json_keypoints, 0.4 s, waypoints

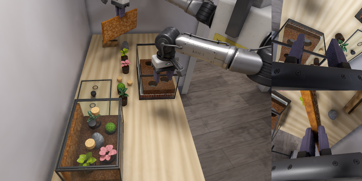R 485 -484 324, 1 -5 -100, 28 -96 5, 11. L 566 30 246, 0 0 -100, 97 -25 0, 48. Base. Camera 976 468 739, -38 -61 -70, -85 53 0
{"right": {"points": [483.3, -478.5, 444.1, 480.7, -469.3, 323.5, 489.2, -499.0, 325.0]}, "left": {"points": [566.7, 29.7, 366.4, 599.1, 21.3, 246.3, 533.4, 38.0, 246.6]}, "base": [0.0, 0.0, 0.000]}

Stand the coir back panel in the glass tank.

{"right": {"points": [492.5, -324.9, 457.4, 490.4, -322.6, 337.1, 502.8, -338.5, 338.2]}, "left": {"points": [566.6, 29.7, 366.4, 599.0, 21.2, 246.3, 533.3, 38.0, 246.5]}, "base": [0.0, 0.1, 0.000]}
